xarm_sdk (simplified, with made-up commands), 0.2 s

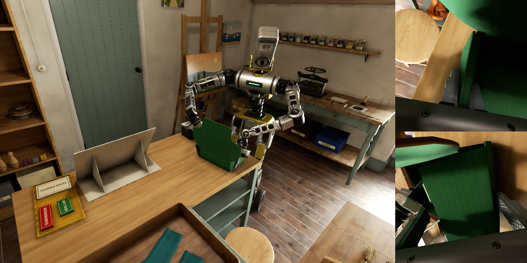R 489 -129 100, 9 70 -71, -9 -70 -70, 104. L 547 96 26, 48 -7 -87, -12 -99 1, 9. Base. Camera 1580 475 845, -74 -46 -48, -55 84 4
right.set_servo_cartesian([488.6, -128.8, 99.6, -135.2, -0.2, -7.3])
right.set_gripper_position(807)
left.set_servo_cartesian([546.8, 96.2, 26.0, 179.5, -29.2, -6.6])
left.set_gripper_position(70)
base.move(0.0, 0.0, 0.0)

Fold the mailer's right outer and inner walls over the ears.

right.set_servo_cartesian([490.2, -115.0, 102.5, -135.0, -0.2, -7.2])
right.set_gripper_position(806)
left.set_servo_cartesian([547.4, 95.8, 23.3, 179.1, -30.2, -6.6])
left.set_gripper_position(49)
